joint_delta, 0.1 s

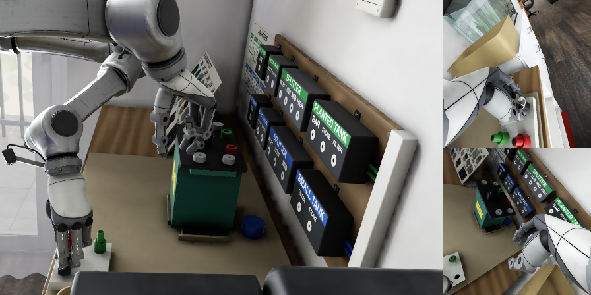R joints 115 87 -98 124 103 -55 24, 572 -267 315, -8 -5 -100, 81 57 -9, 38, tips 14 23 134, 26 78 135, 7 78 135, -11 44 71. L joints 94 12 -95 117 42 -56 78, 390 -256 76, 0 0 -100, -42 91 0, 30, tips 15 -27 134, 25 -73 135, 7 -74 135, -11 -43 69. Torso joints 656. Base. Camera 516 -941 623, 18 90 -40, 98 -13 14

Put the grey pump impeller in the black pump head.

R498500499503496503502501t500500500i500500500m500501500r500500500 L534521526518544500491485t501492498i500505499m500505499r500500497 T503 B500500500
